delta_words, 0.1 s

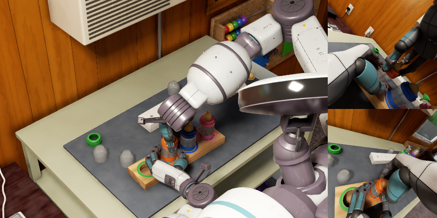R 22 1147 1173, -1 100 0, 1 0 100, 41, tips 9 25 152, 32 84 154, 6 90 155. L 26 1193 1165, 7 22 97, 100 0 -7, 45, tips 19 -25 152, 30 -90 155, 6 -91 156. Base. Camera 1269, 1 66 76, 100 -1 0

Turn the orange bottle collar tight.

R right 1 down 1 away 1 cw 1 open 1t500499500i499501500m500501500 L left 1 down 1 ccw 2 open 1t500501500i500499500m500499500 B500500500
